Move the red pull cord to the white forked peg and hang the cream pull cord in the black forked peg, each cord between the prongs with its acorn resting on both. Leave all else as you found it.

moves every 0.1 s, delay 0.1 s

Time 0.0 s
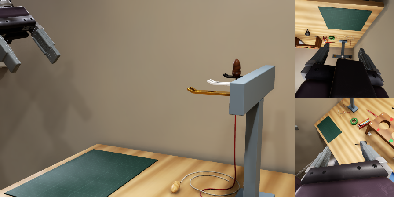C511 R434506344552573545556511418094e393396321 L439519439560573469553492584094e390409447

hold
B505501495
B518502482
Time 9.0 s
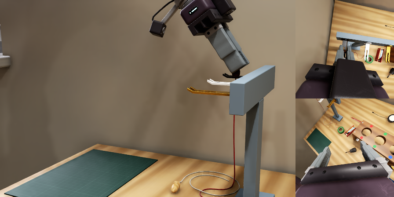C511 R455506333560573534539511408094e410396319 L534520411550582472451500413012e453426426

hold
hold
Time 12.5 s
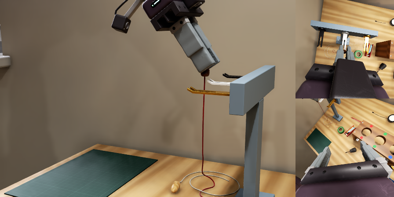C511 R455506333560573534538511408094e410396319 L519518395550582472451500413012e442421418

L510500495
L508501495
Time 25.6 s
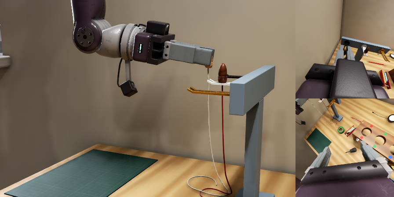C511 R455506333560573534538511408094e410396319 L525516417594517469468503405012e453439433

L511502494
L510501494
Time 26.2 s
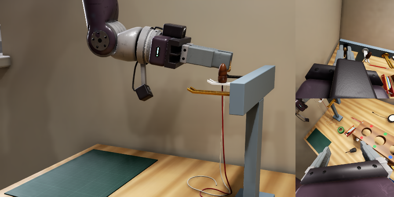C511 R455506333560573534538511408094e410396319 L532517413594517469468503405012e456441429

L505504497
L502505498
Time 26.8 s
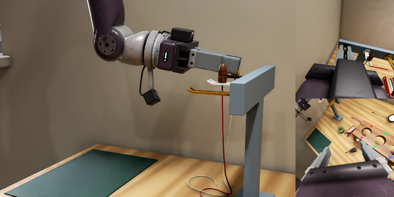C511 R455506333560573534538511408094e410396319 L534519412594517469468503405012e457443429

hold
hold
L499500500499500500524
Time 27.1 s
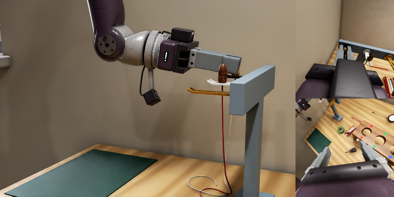C511 R455506333560573534539511408094e410396319 L534519412594517469468503405012e457443429

hold
hold
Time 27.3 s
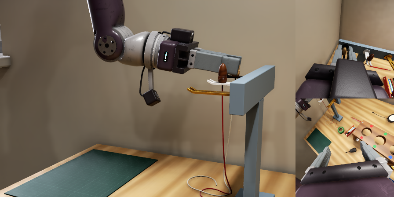C511 R455506333560573534538511408094e410396319 L534519412594517469468502405036e457444429

hold
L496497501500500500503
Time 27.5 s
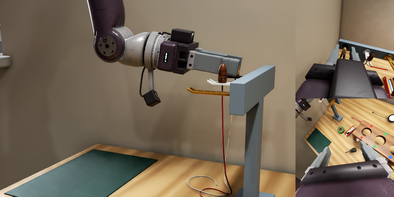C511 R455506333560573534538511408094e410396319 L534519412594517469468502405039e457444429

L492496503
L485493505500500500509
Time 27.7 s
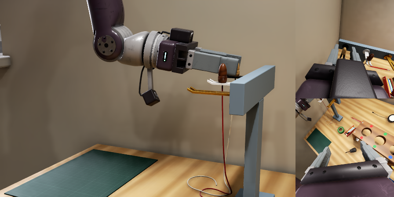C511 R455506333560573534539511408094e410396319 L532518413594517469469502405039e457443429

L477490507
L470486509500500499510
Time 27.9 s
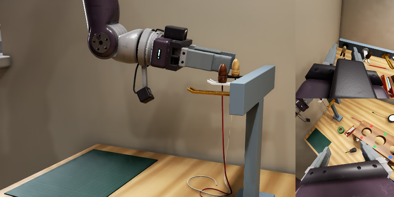C511 R455506333560573534539511408094e410396319 L527516414594517469469502405058e455440430

L466484511
L467484511500501500508
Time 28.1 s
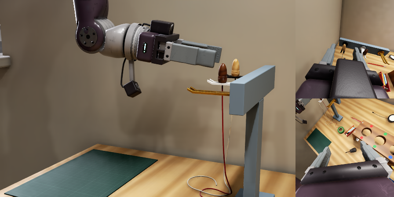C511 R455506333560573534539511408094e410396319 L521513416594517470469503405058e451436432

L469486510
L474488508500500499504
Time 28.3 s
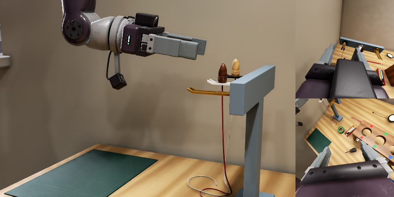C511 R455506333560573534539511408094e410396319 L513510419593518469468503405070e448432434

L481491506500500499500
L489494503
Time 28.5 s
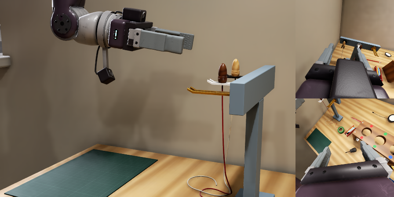C511 R455506333560573534539511408094e410396319 L511508420594517469468503405070e446430436

L495497501
hold
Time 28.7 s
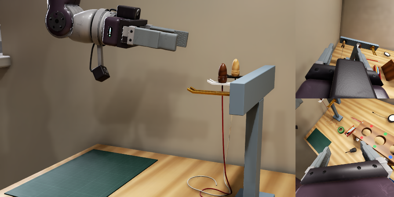C511 R455506333560573534539511408094e410396319 L509508420594517469468503405070e445430436

hold
hold
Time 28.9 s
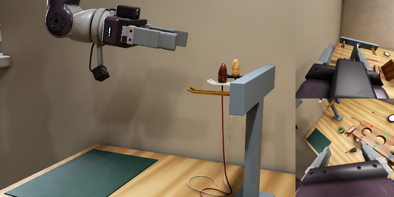C511 R455506333560573534539511408094e410396319 L509508420594517469468503405070e445430436

hold
hold
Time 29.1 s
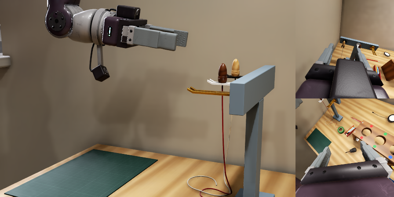C511 R455506333560573534539511408094e410396319 L509508420594517469468503405070e445430436

hold
hold
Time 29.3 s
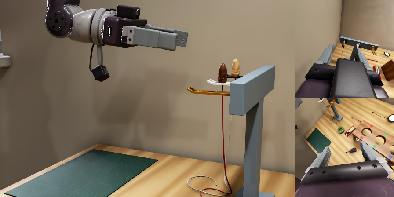C511 R455506333560573534539511408094e410396319 L509508420594517469468503405070e445430436

hold
hold
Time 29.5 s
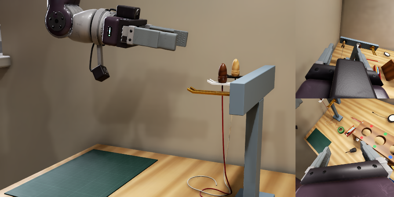C511 R455506333560573534539511408094e410396319 L509508420594517469468503405070e445430436

done
